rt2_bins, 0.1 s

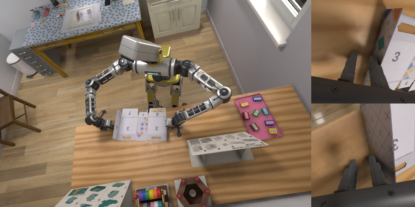R 478 -259 24, -7 42 -90, -16 89 43, 24. L 407 155 22, 6 -36 -93, 15 -92 37, 24. Base. Camera 747 310 1178, -40 -23 -89, -21 96 -16

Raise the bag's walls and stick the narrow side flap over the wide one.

0 128 129 131 140 130 128 199 128 127 130 114 125 129 199 128 128 128
